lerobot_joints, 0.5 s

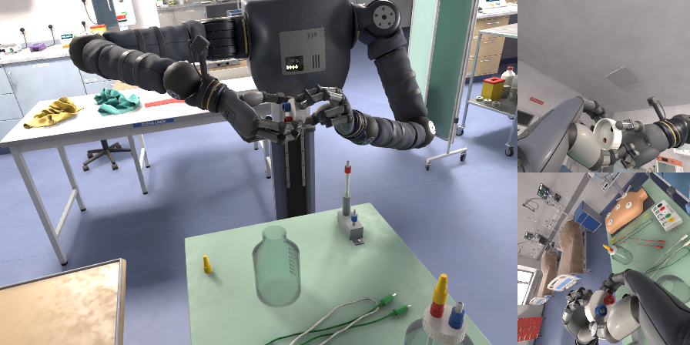R joints 103 69 -107 119 127 -22 70, 494 -108 393, -14 98 -15, 88 5 -48, 51, tips 15 14 124, 24 79 125, 6 80 125, -10 40 61, -21 40 55. L joints 24 17 -47 112 72 9 -1, 489 -94 392, 31 -95 3, -54 -20 -82, 51, tips 15 -14 124, 24 -79 125, 6 -80 125, -11 -42 56, -22 -42 51. Torso joints 770. Base. Camera 1173 -233 652, -87 7 -48, 12 99 -8
{"right_j1.pos": 102.8, "right_j2.pos": 68.8, "right_j3.pos": -106.9, "right_j4.pos": 118.6, "right_j5.pos": 127.0, "right_j6.pos": -22.0, "right_j7.pos": 69.6, "right_grip.pos": 53, "right_thumb_x.pos": 15.2, "right_thumb_y.pos": 13.7, "right_thumb_z.pos": 124.4, "right_index_x.pos": 24.1, "right_index_y.pos": 79.4, "right_index_z.pos": 125.2, "right_middle_x.pos": 5.7, "right_middle_y.pos": 80.0, "right_middle_z.pos": 125.2, "right_ring_x.pos": -9.5, "right_ring_y.pos": 40.4, "right_ring_z.pos": 61.3, "right_little_x.pos": -20.9, "right_little_y.pos": 39.9, "right_little_z.pos": 55.2, "left_j1.pos": 23.8, "left_j2.pos": 17.1, "left_j3.pos": -46.5, "left_j4.pos": 112.1, "left_j5.pos": 71.7, "left_j6.pos": 9.3, "left_j7.pos": -1.5, "left_grip.pos": 53, "left_thumb_x.pos": 14.9, "left_thumb_y.pos": -13.8, "left_thumb_z.pos": 124.5, "left_index_x.pos": 23.7, "left_index_y.pos": -79.1, "left_index_z.pos": 125.5, "left_middle_x.pos": 5.7, "left_middle_y.pos": -80.2, "left_middle_z.pos": 125.4, "left_ring_x.pos": -10.5, "left_ring_y.pos": -42.5, "left_ring_z.pos": 55.9, "left_little_x.pos": -22.0, "left_little_y.pos": -41.8, "left_little_z.pos": 50.9, "t1.pos": 769.6, "forward.pos": 0.0, "left.pos": 0.0, "turn_left.pos": 0.0}

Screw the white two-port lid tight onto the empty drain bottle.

{"right_j1.pos": 102.8, "right_j2.pos": 68.9, "right_j3.pos": -106.9, "right_j4.pos": 118.6, "right_j5.pos": 127.0, "right_j6.pos": -22.0, "right_j7.pos": 69.6, "right_grip.pos": 38, "right_thumb_x.pos": 16.2, "right_thumb_y.pos": 35.3, "right_thumb_z.pos": 120.5, "right_index_x.pos": 22.8, "right_index_y.pos": 67.3, "right_index_z.pos": 123.3, "right_middle_x.pos": 5.5, "right_middle_y.pos": 67.6, "right_middle_z.pos": 122.1, "right_ring_x.pos": -10.4, "right_ring_y.pos": 42.0, "right_ring_z.pos": 56.4, "right_little_x.pos": -21.1, "right_little_y.pos": 40.7, "right_little_z.pos": 52.0, "left_j1.pos": 23.8, "left_j2.pos": 17.1, "left_j3.pos": -46.5, "left_j4.pos": 112.1, "left_j5.pos": 71.7, "left_j6.pos": 9.4, "left_j7.pos": -1.5, "left_grip.pos": 64, "left_thumb_x.pos": 15.1, "left_thumb_y.pos": -8.2, "left_thumb_z.pos": 124.5, "left_index_x.pos": 23.9, "left_index_y.pos": -83.6, "left_index_z.pos": 125.6, "left_middle_x.pos": 6.1, "left_middle_y.pos": -84.7, "left_middle_z.pos": 125.6, "left_ring_x.pos": -10.8, "left_ring_y.pos": -42.8, "left_ring_z.pos": 55.6, "left_little_x.pos": -21.4, "left_little_y.pos": -41.3, "left_little_z.pos": 51.8, "t1.pos": 769.6, "forward.pos": -0.1, "left.pos": 0.0, "turn_left.pos": 0.0}
